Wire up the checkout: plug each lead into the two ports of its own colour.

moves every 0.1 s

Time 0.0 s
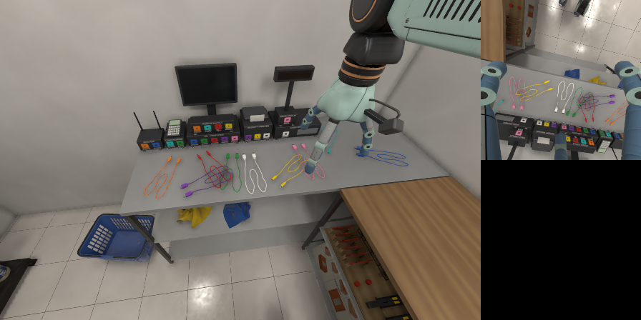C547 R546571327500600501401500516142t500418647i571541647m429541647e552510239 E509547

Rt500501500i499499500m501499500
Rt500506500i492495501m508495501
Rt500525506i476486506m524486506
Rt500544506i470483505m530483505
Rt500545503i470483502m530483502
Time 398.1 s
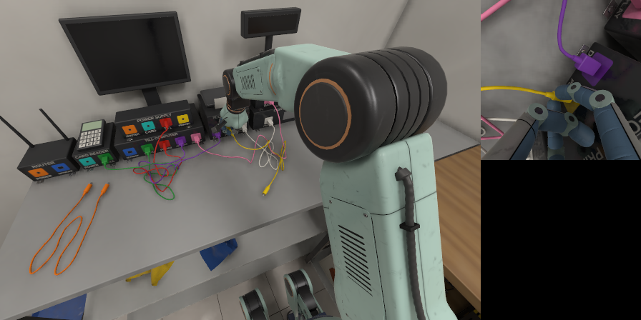C547 R490612393487592537469461587018t500528602i510496642m489496641e529528294 E479547

Ri512507499m488507499
Ri513506498m488506498
Ri511510504m489511504
Ri504510506m496510506
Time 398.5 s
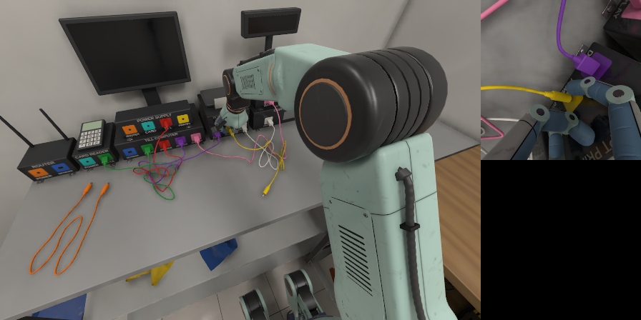C547 R490612393487592537469461586036t500529603i524505642m476506642e529528293 E479547

Ri500508506m500508506
Ri497504503m503504503
Ri496502501m503501501
Ri495503501
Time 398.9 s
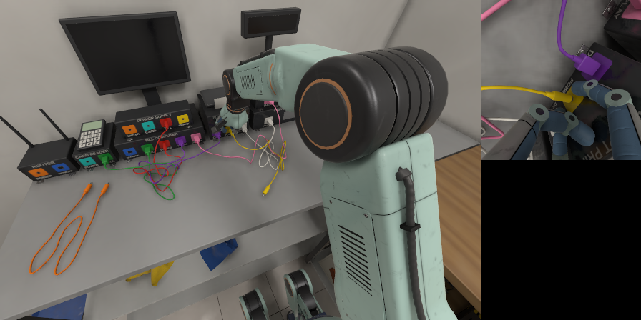C547 R490612393487592537469461586037t500529603i522511647m477512646e529528293 E479547

Ri494503500m503501500
Ri495504500m501500500
hold
Rt500488520i499498500m503499500
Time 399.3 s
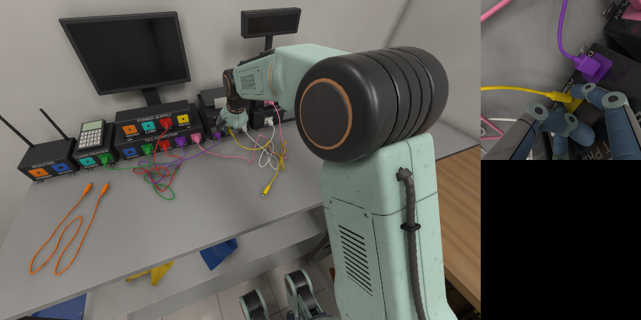C547 R490612393487592537469461586034t500528603i518512647m479512646e529528293 E479547

R501496499t500450544i501499500m502499500
R502493497499497499500t500453538
R502493495499490494500t500464522
R501494496500483490500t500486505
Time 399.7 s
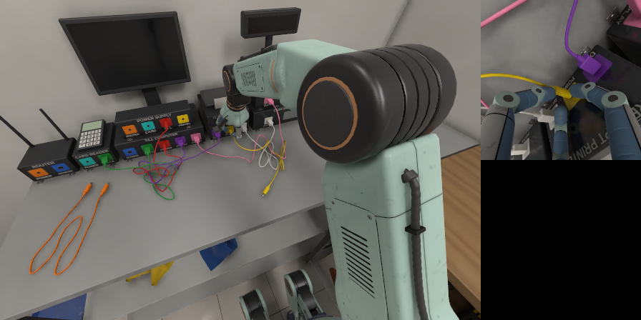C547 R490610392488593536462462584025t500483644i519511647m481511646e530527292 E479547

R500495496500478488500t500493503
R501495497501476487500t500497501
R501496496503475486500
R501496495504475487500
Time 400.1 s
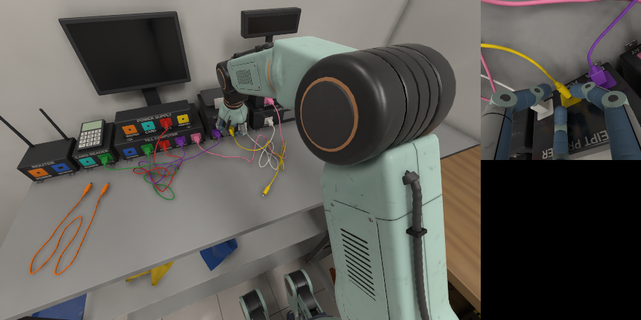C547 R491607390494593535425473561029t500477647i519511647m481511646e529526292 E479547

R500496494506475488500
R500496495507475488500
R501497494508475488500
R501499493509476490500
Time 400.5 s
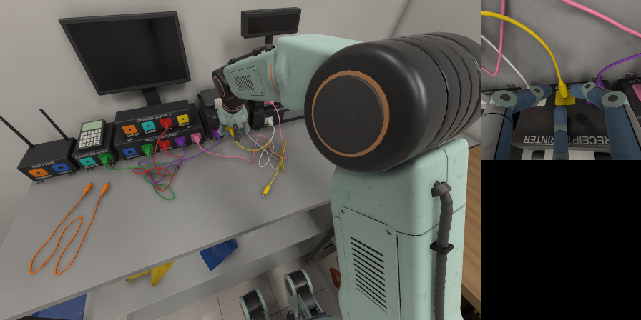C547 R491606388496591542406482530029t500477647i519511647m481511646e530523287 E479547

R500501494511476491500
R499503495511475492500
R499505498511476494500
R500505501512477495500
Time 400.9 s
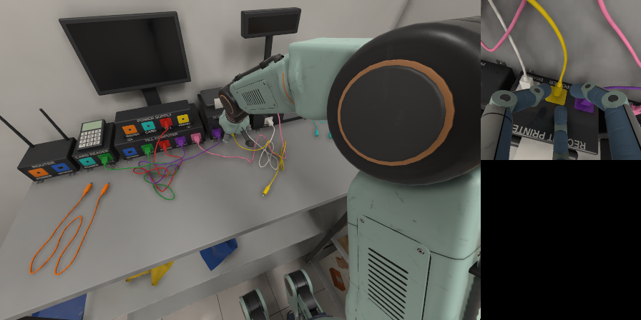C547 R491607386488582556401493488029t500477647i519511647m481511646e533519281 E479547

R500505502511480496500
R500504502508484498500
R500503502505489499500
R500501501504494500500
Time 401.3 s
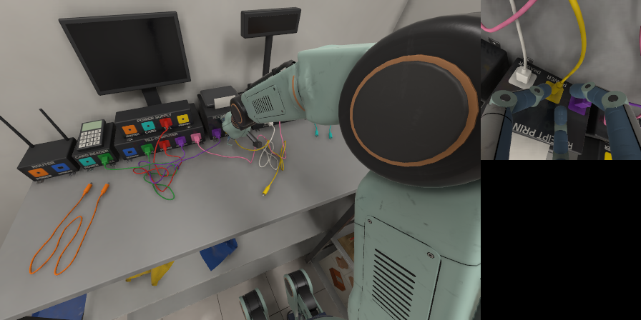C547 R490609387478576561406499467029t500477647i519511647m481511646e534518280 E479547

R500501500502497500500
hold
hold
R499504503
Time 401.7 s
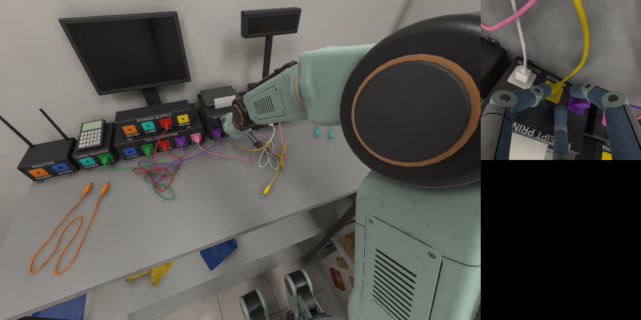C547 R490609387477575561406500465029t500477647i519511647m481511646e534518280 E479547

R498508506
R497510507
R498508506
R498506504501500500500
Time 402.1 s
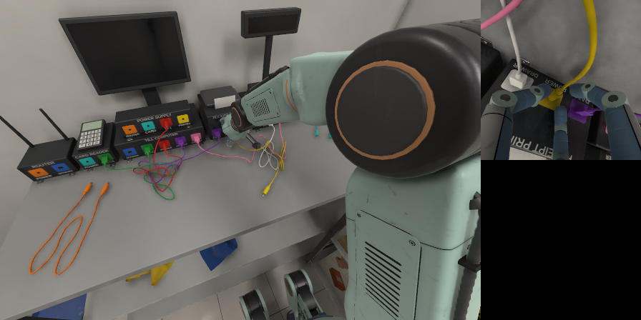C547 R489612390477576561406500465029t500477647i519511647m481511646e533520283 E479547

R499505504
hold
hold
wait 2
Rt500505500i495497500m504498500
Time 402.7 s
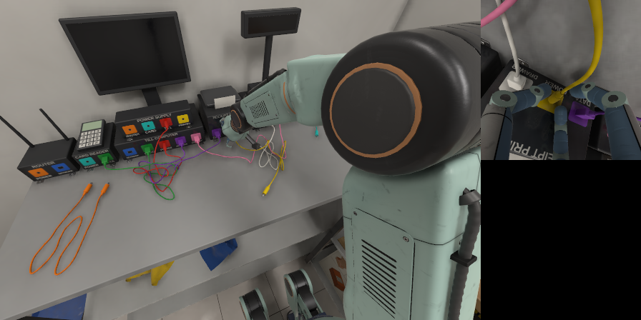C547 R489614391477575562406500465029t500477647i519511647m481511646e533521284 E479547

hold
Rt500505500m504498500
Rt500505500i495497500m504498500
Rt500505500i495497500m504498500
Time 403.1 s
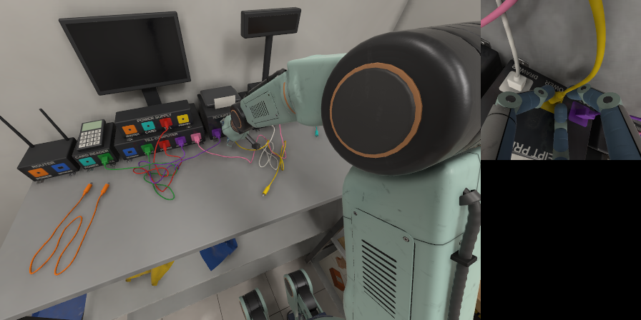C547 R489614391477575562406500465018t500483647i514508647m485509646e533521284 E479547

Rt500499500i495497500m504498500
R499500500i495497500m504498500
Ri499500499m504498500
Ri500500499m504497500
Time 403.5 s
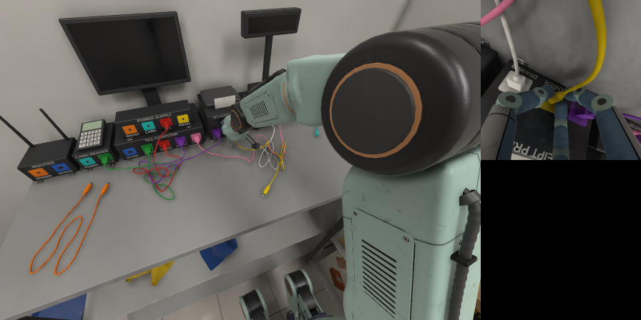C547 R489613391477575562406500465013t500482647i510506648m488507647e533521284 E479547

Rm505497500
Rt500506497i492495496m506496496
Rt500518491i479487486m519489486
Rt500527484i469482474m529483474
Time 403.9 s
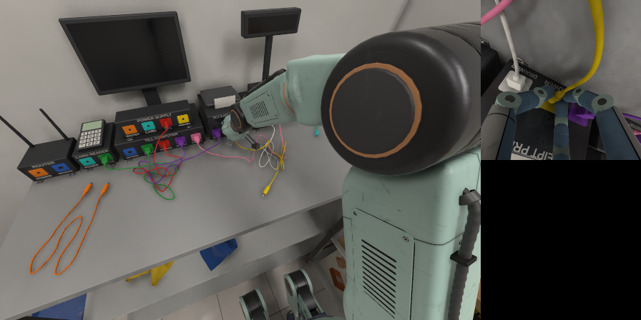C547 R489613391477575562406500465007t500483646i507505645m494505645e533521284 E479547

Rt500527484m526483476
Rt500521489i480486484m518487485
hold
Rm518486485
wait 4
Rt500521488i481485484m517485485
hold
hold
hold
Ri481484484m516485486
hold
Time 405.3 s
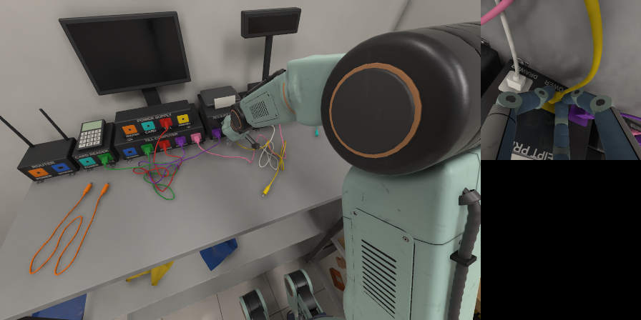C547 R489613391477575562406500465005t500483646i506504645m494504644e533521284 E479547

R499500502
R499499504
R498498505t500523487i480483483m517483485
R497499506500500500500t500526484i477482479m519482482
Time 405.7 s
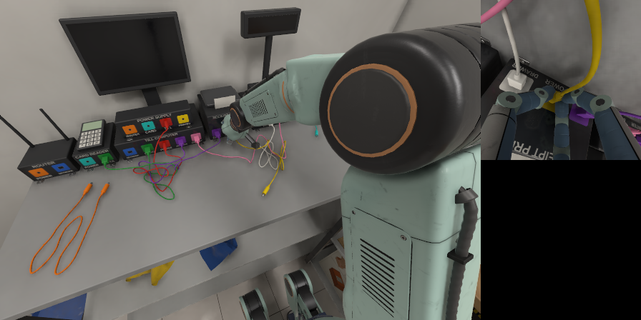C547 R489613392477575562406500465004t500483646i507504645m495504644e532521285 E479547

R496499506t500528482i474481476m522480479
R496499505t500530481i472480474m523479478
R497499505t500529482m522479477
R499498505i473480474
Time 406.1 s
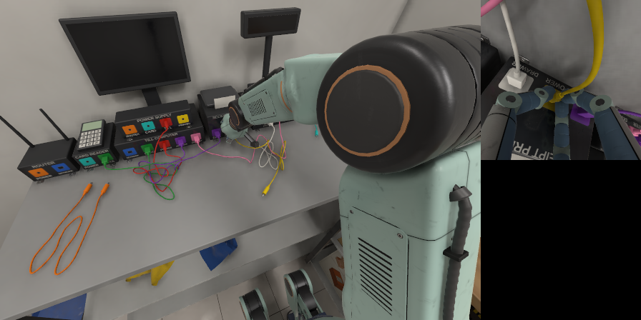C547 R488613393477576561406500465004t500483646i506504645m495504644e532522286 E479547

R500499505
R500500505
R499501505
R497502505m521478478
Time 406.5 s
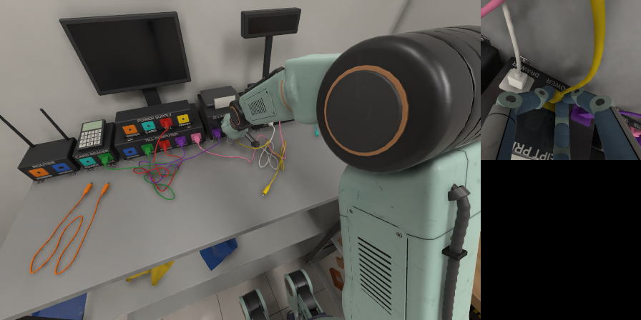C547 R488613393477576561406500465004t500483646i507503645m496504644e532522286 E479547

R496501504
R496499504
R497498505
R499497505t500529481i473481475m520479479
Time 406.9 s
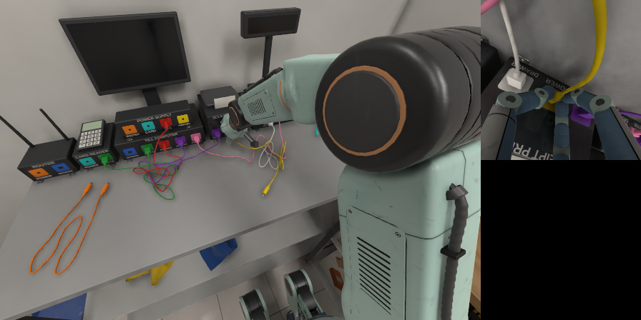C547 R488613393478576561406500466004t500483646i506504645m496504644e532522286 E479547

R499498506
R500499506
R499499506m519478480
R497499505
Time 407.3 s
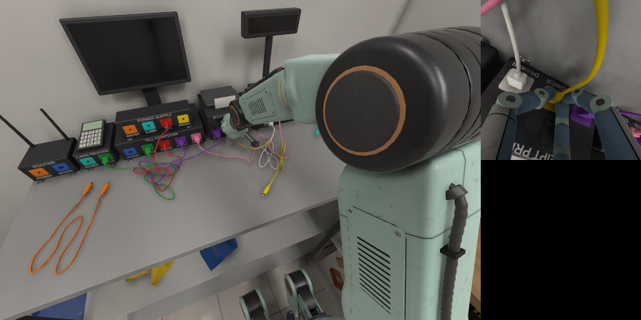C547 R488613393477576561406500465004t500484646i507504645m496504644e532522286 E479547

hold
hold
R499499503t500536473i469478468m523475473
R499499502t500542464i462475454m531472460
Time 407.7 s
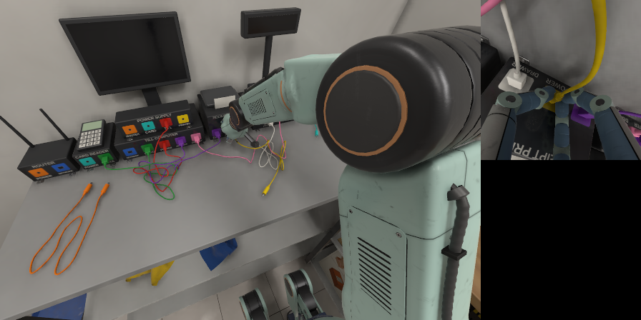C547 R488613393477576561406500466004t500484645i506504645m496504644e532522286 E479547

R500500500t500542462i462475452m533472458
R500500498t500541464
Rt500540466
Rt500537471i465476459m529473464
Rt500540466i463475452m533472458
hold
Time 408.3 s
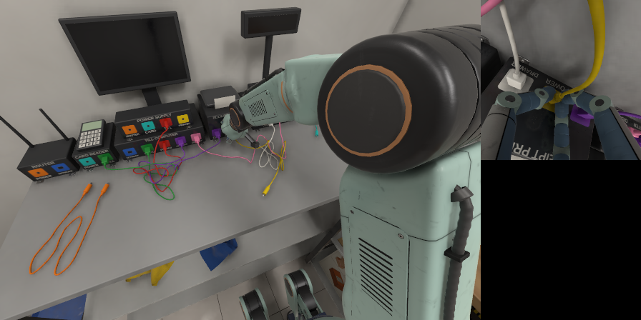C547 R488613392477575562406500465003t500484645i505504644m495504644e532522285 E479547

Rt500533476i468479467m530478468
Rt500512494i488491491m510490492
Rt500499500i501500500m499500500
Rt500497500i502501500m497501500
Rt500497500i503502500m497502500
hold
